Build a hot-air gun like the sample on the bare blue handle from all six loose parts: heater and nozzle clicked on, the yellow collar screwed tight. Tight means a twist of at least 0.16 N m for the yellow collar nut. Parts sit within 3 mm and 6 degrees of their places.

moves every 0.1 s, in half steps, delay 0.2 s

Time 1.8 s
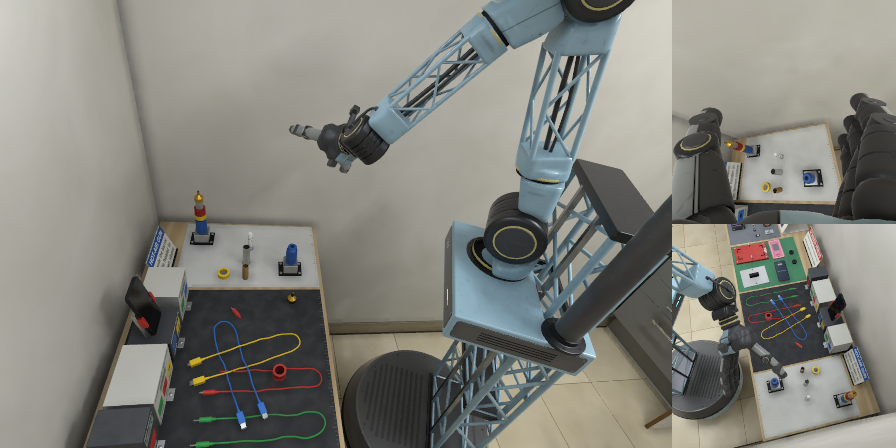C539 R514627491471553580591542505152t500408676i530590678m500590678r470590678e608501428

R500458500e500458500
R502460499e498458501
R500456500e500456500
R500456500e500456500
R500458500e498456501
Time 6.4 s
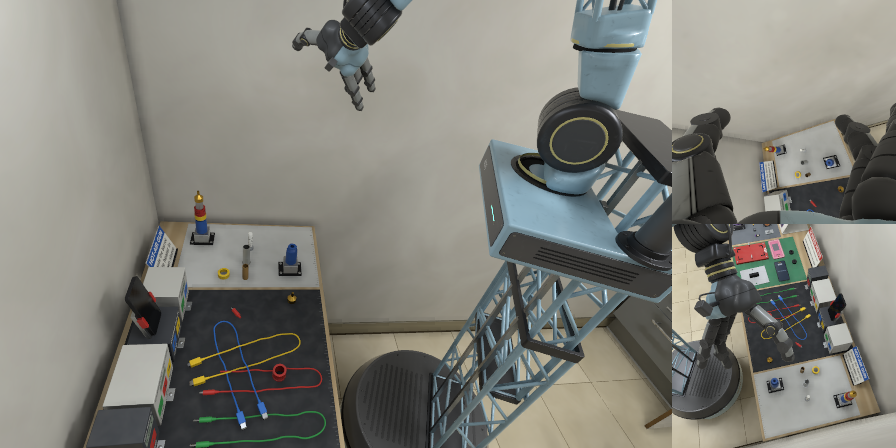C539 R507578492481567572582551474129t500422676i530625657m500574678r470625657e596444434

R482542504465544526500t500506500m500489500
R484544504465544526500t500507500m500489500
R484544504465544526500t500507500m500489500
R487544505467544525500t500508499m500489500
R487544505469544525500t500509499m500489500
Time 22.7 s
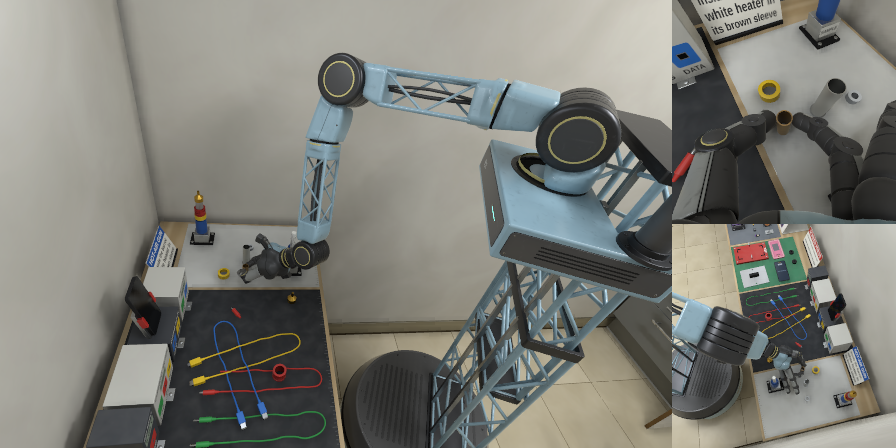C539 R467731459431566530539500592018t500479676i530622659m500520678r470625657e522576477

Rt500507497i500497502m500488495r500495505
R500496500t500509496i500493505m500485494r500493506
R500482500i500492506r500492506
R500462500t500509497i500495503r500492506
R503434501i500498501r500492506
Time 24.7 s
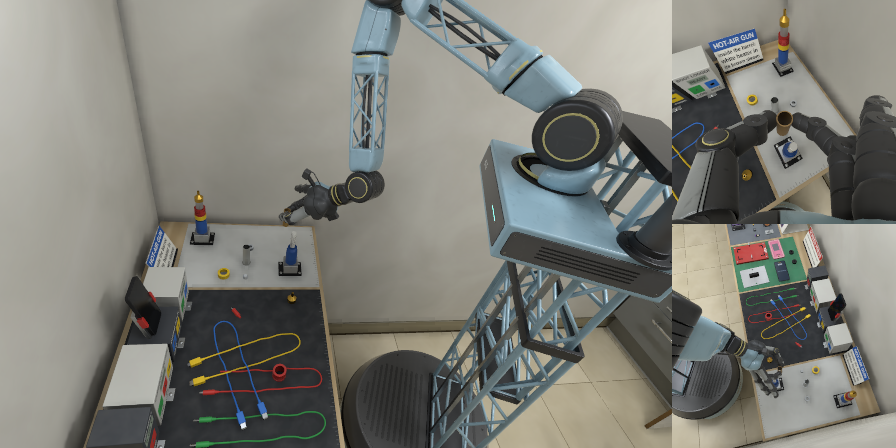C539 R498680472431566528538500593014t500480675i530605672m500518677r470599675e539528496

R512518504
R504508500
hold
R500500500
hold
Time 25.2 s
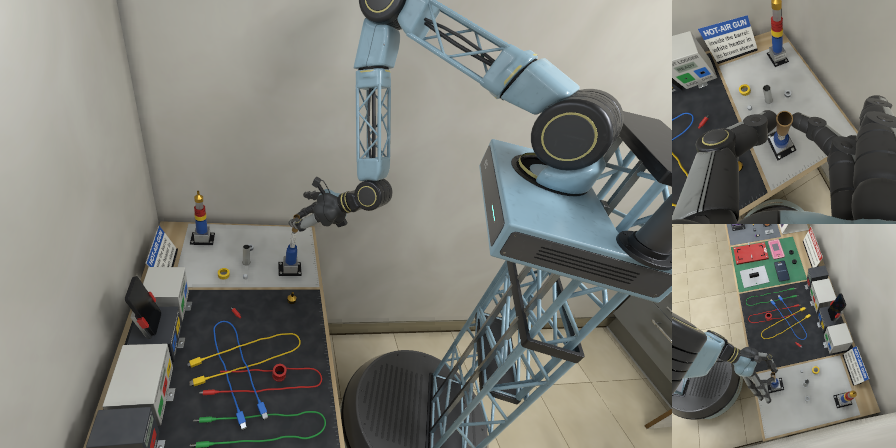C539 R503685475431566528538500593014t500480675i530605672m500518677r470599675e540533499

R497502499502500499500
R495506498504500499500
R497508497504500499500
R499508498
R501508502
R501512502
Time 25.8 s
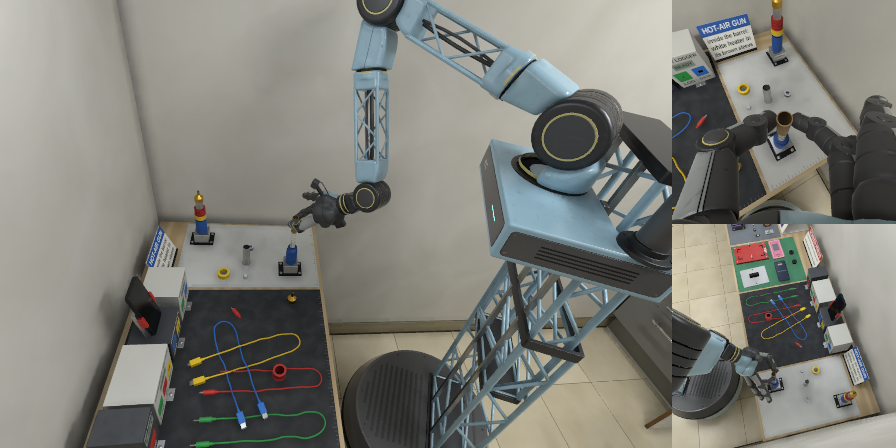C539 R502687474431566530538498593014t500480675i530605672m500518677r470599675e538534497

R500520500
R499528498
R500540500
R500546500
R500548500
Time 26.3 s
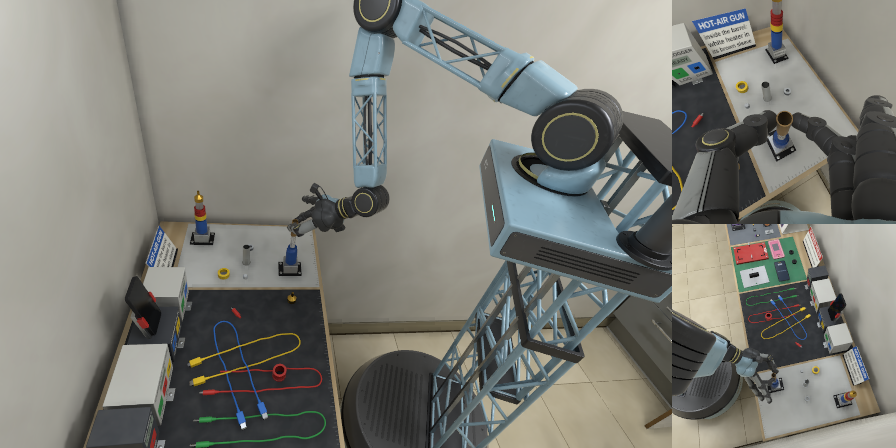C539 R502692474431566530538498593014t500480675i530605672m500518677r470599675e537541498

R502542499
R500532500
R500524500
R500512500
hold
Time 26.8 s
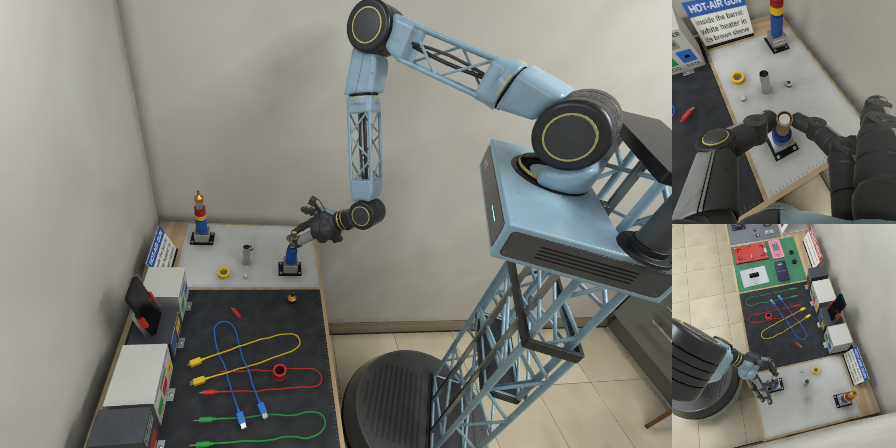C539 R502703474431566530538498593014t500480675i530605672m500518677r470599675e536551499

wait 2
Rt500504499i500501499m500493498
R500500500t500499500i500501500m500499500
Rm500501500
R498498501t500499500i500502499
R489488500t500499500m500501500
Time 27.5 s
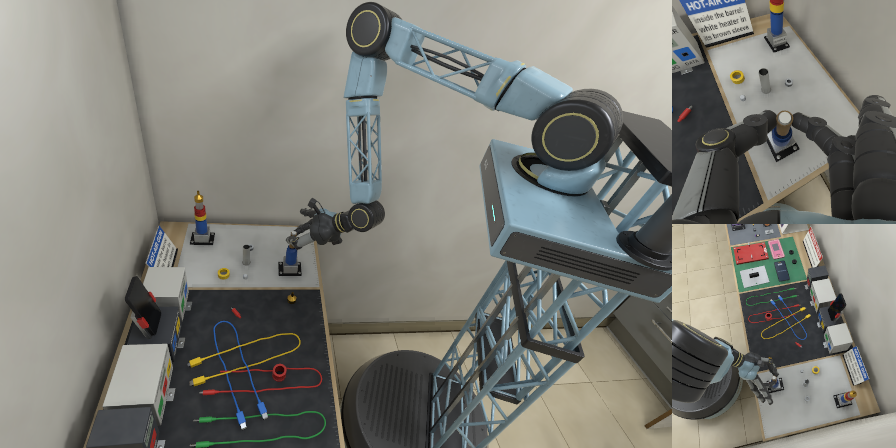C539 R502703474431566530538498593016t500479675i530604673m500519678r470599675e536552499

R477474500500502500500t500499500i500501500r500502499
R453464501500506500500t500495500i500503498m500505500r500505497
R430460501500510500500t500491500i500509493m500509500r500514491e484446468
R409468502497514499500t500489500i500514489m500511500r500518488
R398480502497518499500t500488500i500513490m500511500r500515490
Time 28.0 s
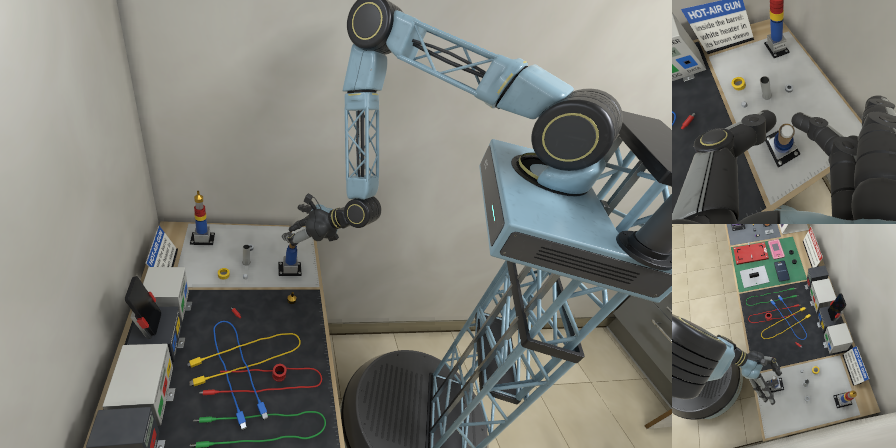C539 R495698475432566532540498591023t500476676i530606671m500522678r470603673e534544495

R401506503497520499500i500510493m500508500r500511491
R407530503500520500500r500506494
R423556501500518500500i500505496r500505496
R444574500498518501500i500507494
R468578501498514501500
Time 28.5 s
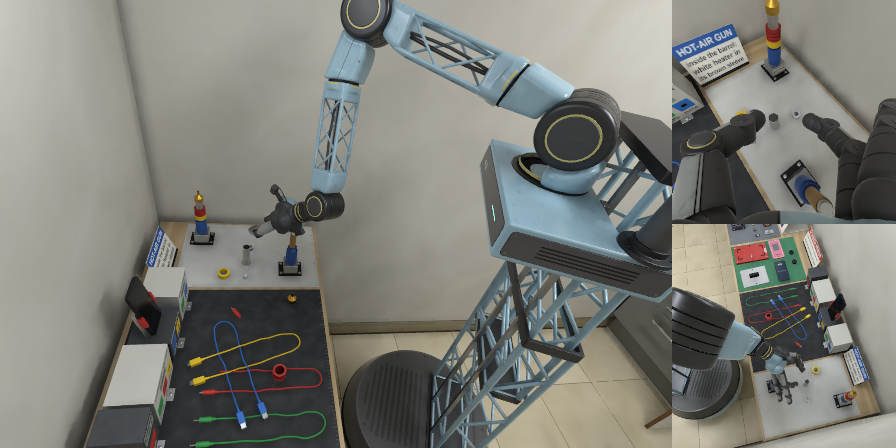C539 R471699476438567541555499584049t500463676i530618663m500535678r470619662e527546485

R484572502500510500500r500505496
R494558500
R497544499500502500500i500501499r500502498
R500524500
hold
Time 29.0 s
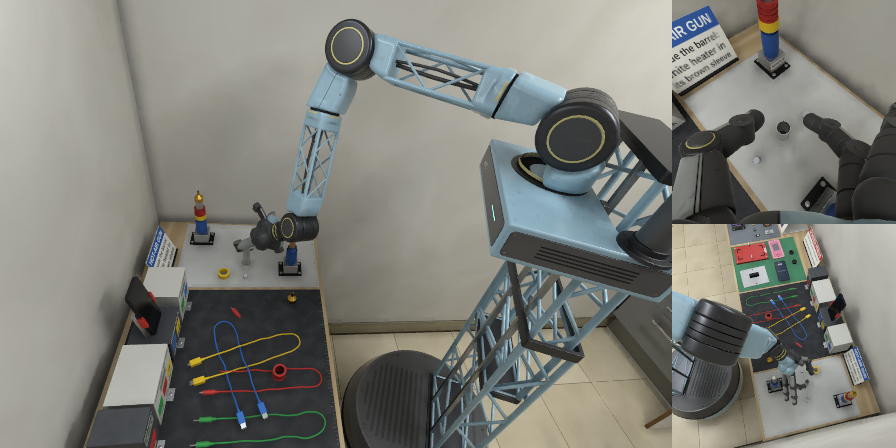C539 R464716476442567546562500578050t500463676i530624658m500535678r470624657e523563482

hold
hold
R501514502t500503500m500497500
R501528502t500505500m500495500
R503534501
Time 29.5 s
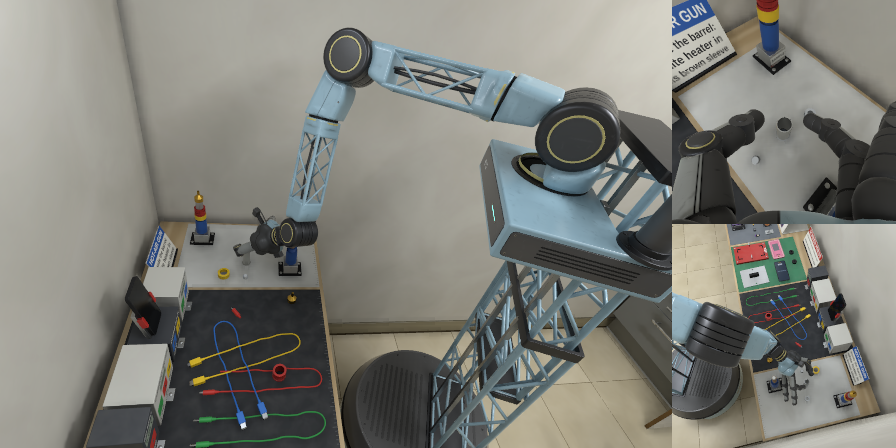C539 R464719476442567546562500578049t500463676i530623658m500535678r470625657e523565481

R502530499t500505500m500495500
R502524499t500504500m500495500
R502518499t500504500m500495500
R500510500t500504500m500495500
R498504501t500504500m500495500
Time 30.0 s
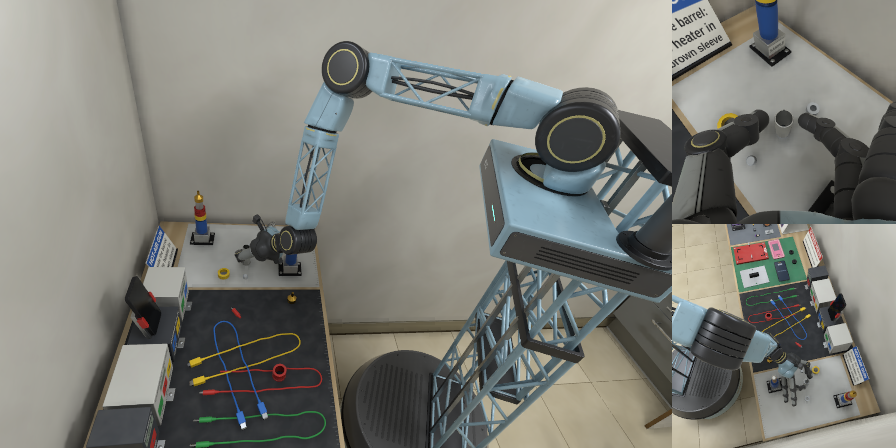C539 R464727476442567546562500578034t500470676i530623658m500527678r470625657e523572481

Rt500504500m500495500
Rt500504500m500495500
Rt500504500m500495500
Rt500504500m500495500
Rt500499500m500499500
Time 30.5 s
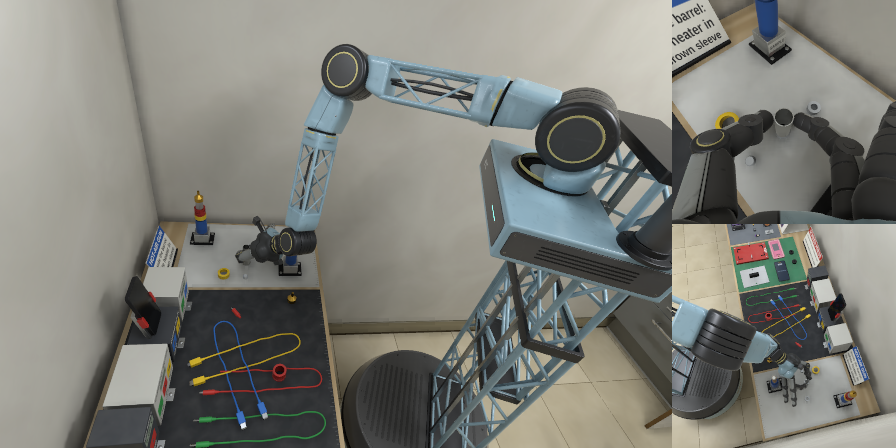C539 R464727476442567546562500578022t500475676i530623658m500520678r470625657e523572481

Rt500503499i500500499m500494498r500498502
R500496500t500506498i500497503m500489496r500493506
R500482500t500509497i500493506m500486494
R500460500t500509497i500492506r500492506
R503430501500498500500t500510497i500492506m500487495r500492506
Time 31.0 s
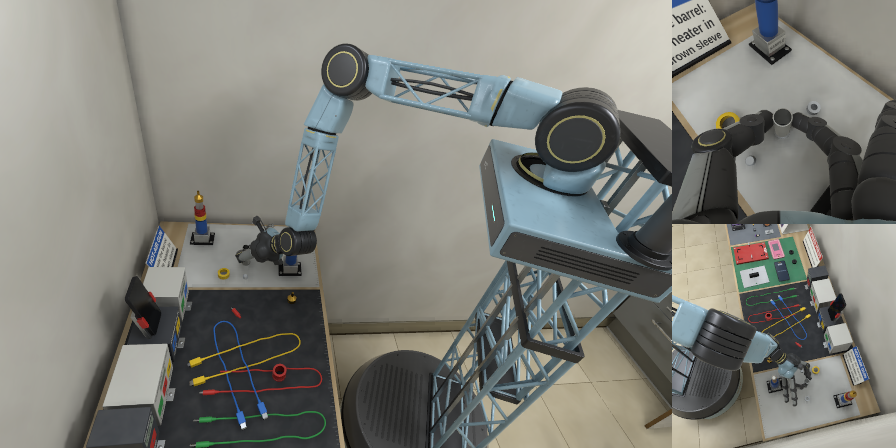C539 R464726476442567546562500578019t500476675i530619662m500518678r470619661e523571481

R508408499500496500500i500493505r500492506
R513392501500494500500i500493505r500492505
R520388501500490500500i500494504r500492505
R532390501500488500500r500492505
R544396498500488500500i500499500r500492505
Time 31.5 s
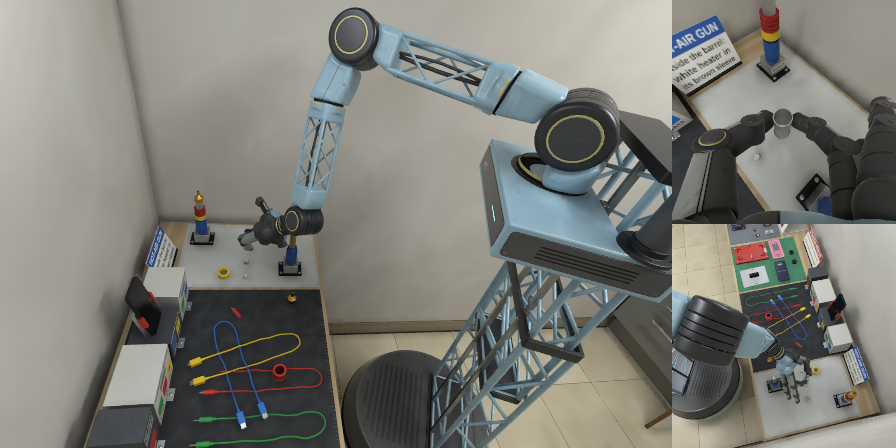C539 R467703476440567543559500581018t500477675i530608671m500518678r470607670e526548485

R561408498500490500500i500499500r500493504
R576420497500490500500i500497501r500496502
R593444497500490500500i500495503
R599466497500490500500i500494503r500498500
R593492497500492500500
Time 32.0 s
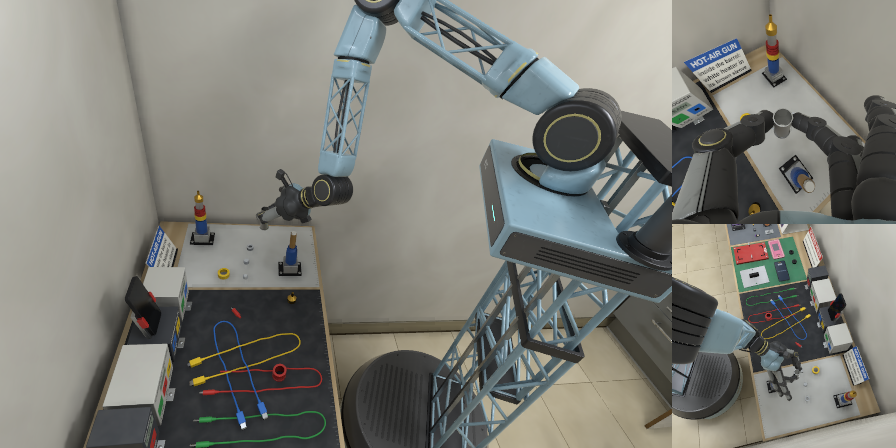C539 R484680475436567537550500586018t500477675i530603673m500518678r470599675e536526491

R578508498500494500500r500497501
R559518497i500497501
R540520498
R521514499i500497501
hold
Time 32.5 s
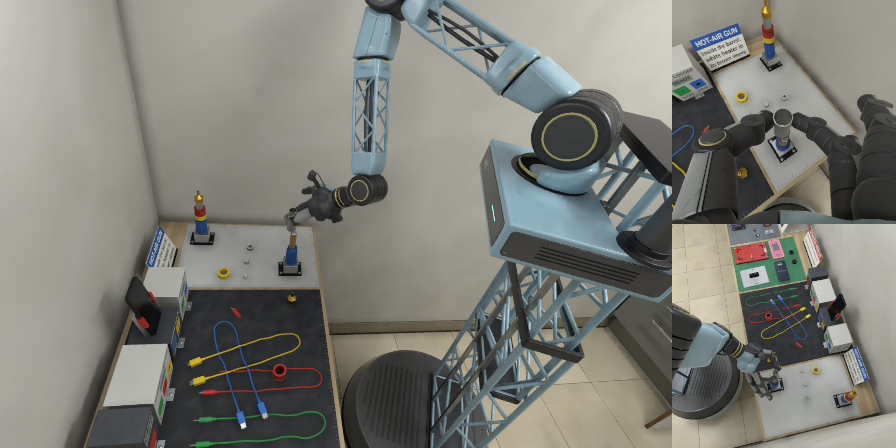C539 R502682474435568534546500589018t500477675i530596676m500518678r470595676e540529497

hold
hold
R498504501
R499508503
R501510502
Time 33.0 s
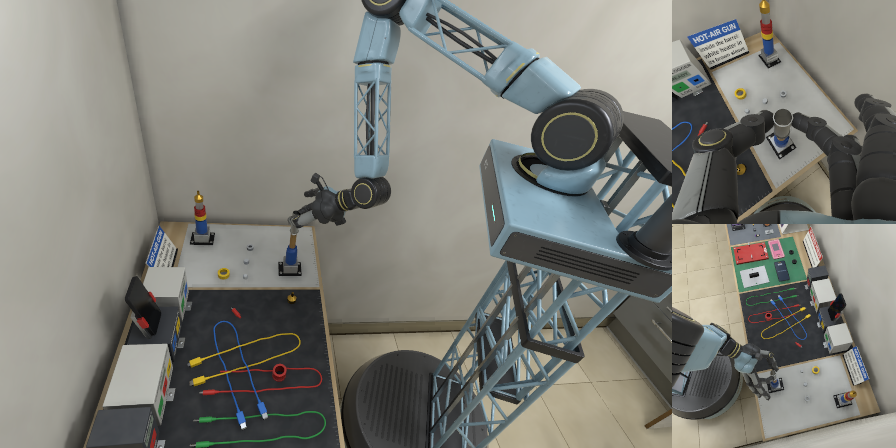C539 R502682474435567534547500589018t500477675i530595676m500518678r470595676e540530498

R500510500
R500510500
R500510500
R502510499
R501510497
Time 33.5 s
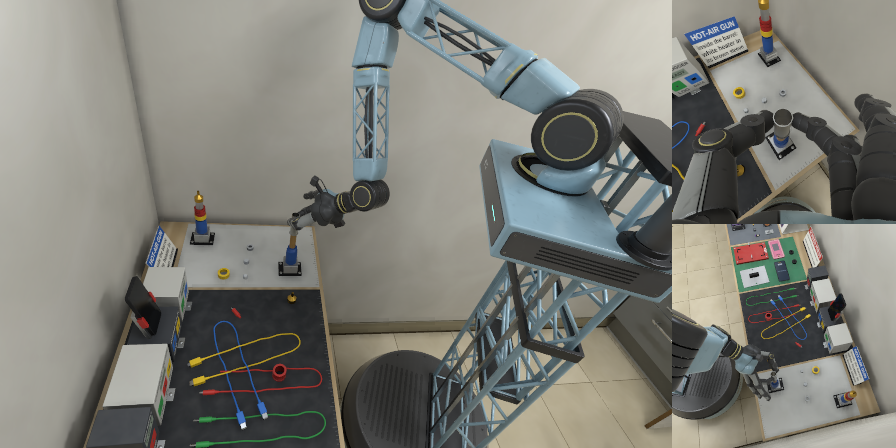C539 R502685475435567534547500589018t500477675i530595676m500518678r470595676e539533498

R501510497
hold
hold
hold
R500510500
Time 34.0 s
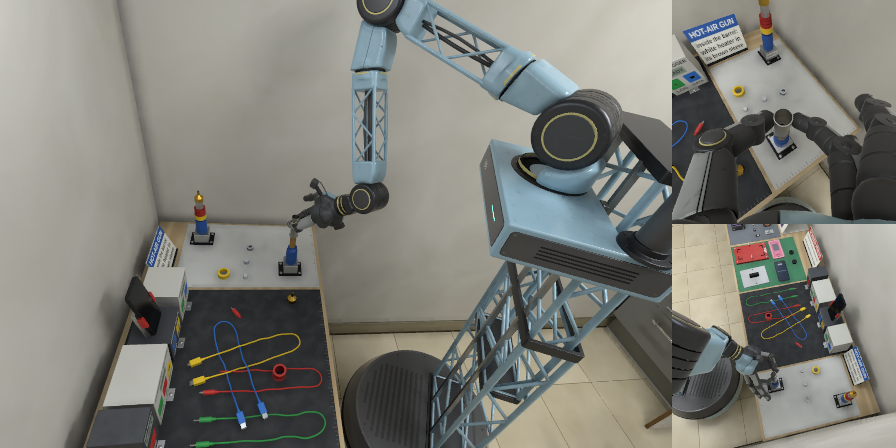C539 R503686474435567534547500589018t500477675i530595676m500518678r470595676e539535498

R500524500
R500536500
R500540500
R502540499
R503536501
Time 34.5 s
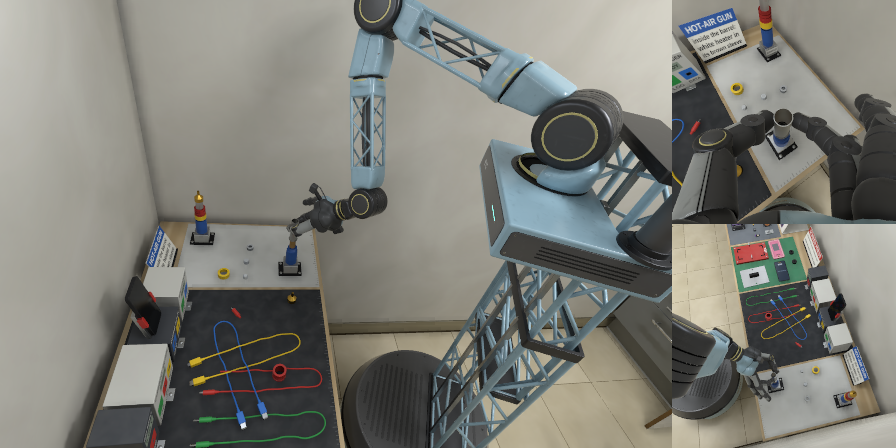C539 R502693474435568534546500589018t500477675i530595676m500518678r470595676e537541499

R503528501
R500520500
hold
hold
hold
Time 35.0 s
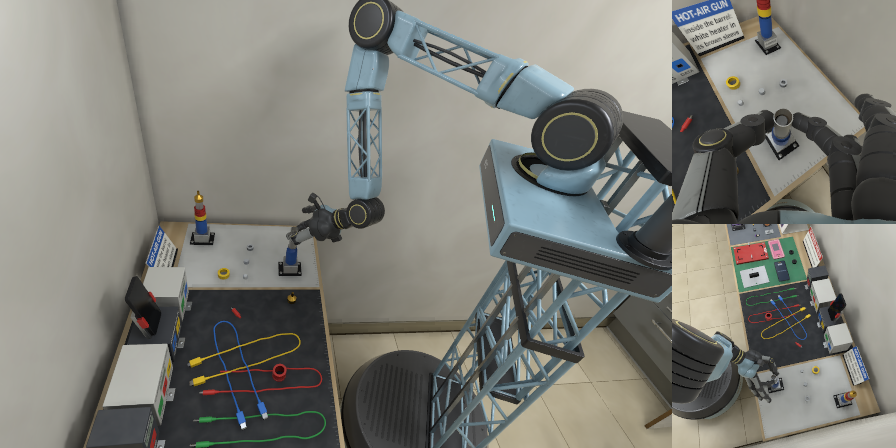C539 R503699474435567534546500589018t500477675i530595676m500518678r470595676e536548499

R501502502
Rt500507498m500490497
R500500500t500502499m500497499
Rt500499500m500501500
hold
R500496500t500499500
R496482500499498498500t500499500m500501500
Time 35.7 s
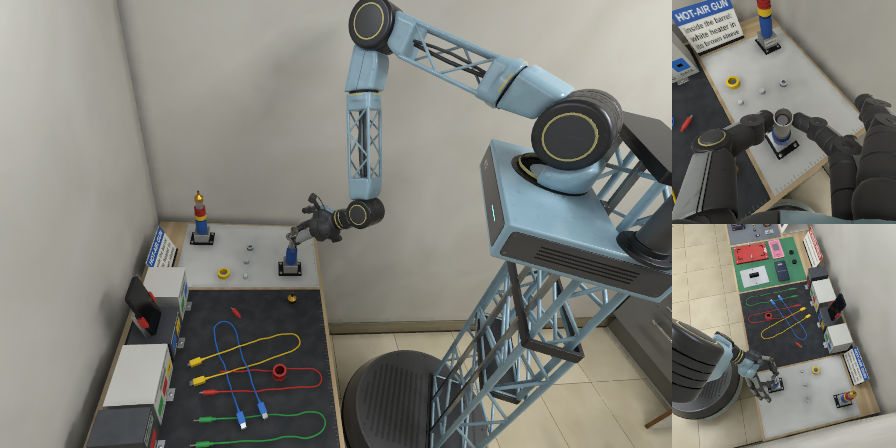C539 R503699474435567534546500589021t500476675i530595676m500520678r470595676e536548499

R489468498500496496500t500497500m500503500
R467466491500488489500t500492500i500510495m500509500r500510495e491430471
R446474486500480483500t500490500i500519489m500511500r500517491
R435490486502474478500t500488500i500520488m500512500r500517490
R439504485501472474500t500488500i500518488m500511500r500516489
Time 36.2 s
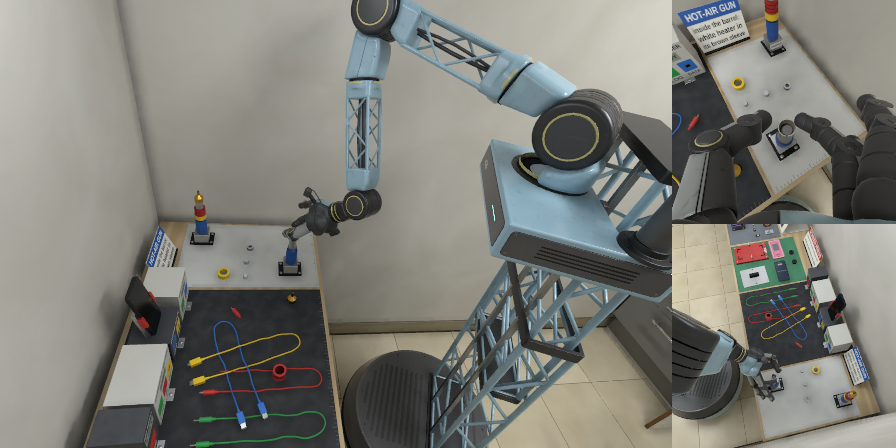C539 R496693473437572529539497592035t500469676i530604672m500528678r470604672e535536494

R442514488501472474500t500488500i500511492m500511500r500513490
R444518489501472474500t500492500i500507494m500508500r500510492
R446524488501472474500t500496500i500504496m500505500
R448526486501472474500
R448528488501472474500r500502499
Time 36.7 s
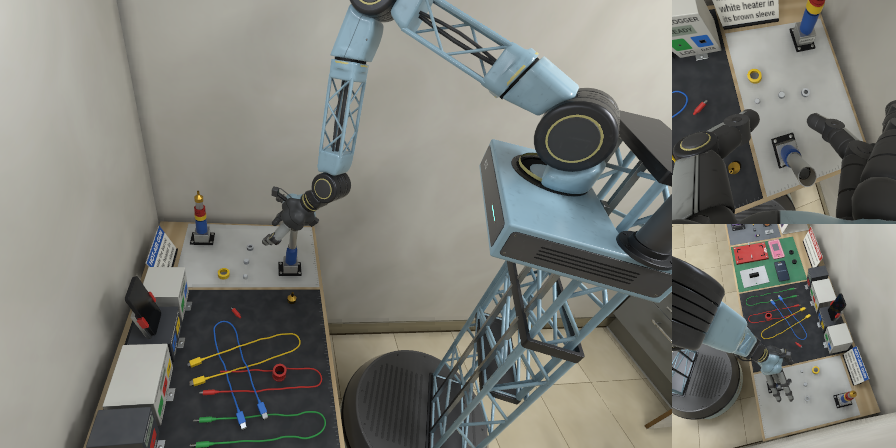C539 R482698469449584516513490599063t500455676i530623658m500542678r470623658e530527482

R448528488501472474500i500501499
R449532489501472474500
R451532489502472476500
R453534488502472476500r500501499
R455536487503474475500
